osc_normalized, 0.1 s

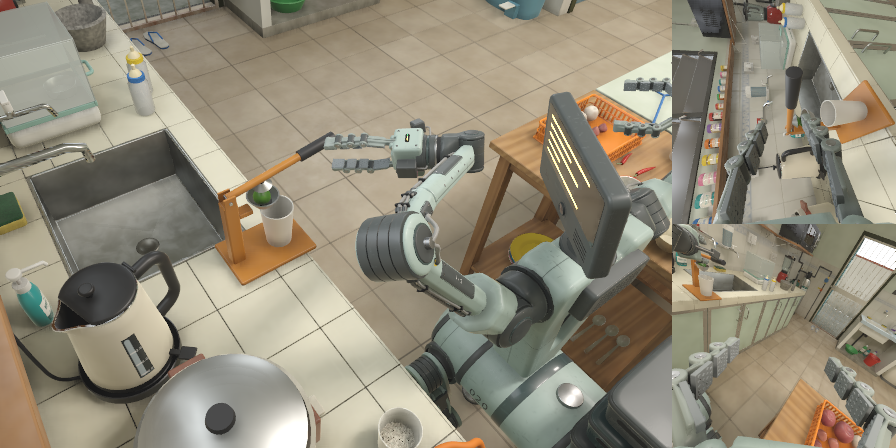R 244 -270 282, 86 42 -29, 48 -86 18, 116. L 458 298 258, 71 67 -22, -1 -31 -95, 52. Camera -146 754 906, 53 -40 -75, -57 -82 3

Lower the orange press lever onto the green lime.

[0.000, 0.000, 0.000, 0.000, 0.000, 0.000, -1.00, -0.036, -0.009, 0.022, -0.021, 0.022, -0.001, 0.10]
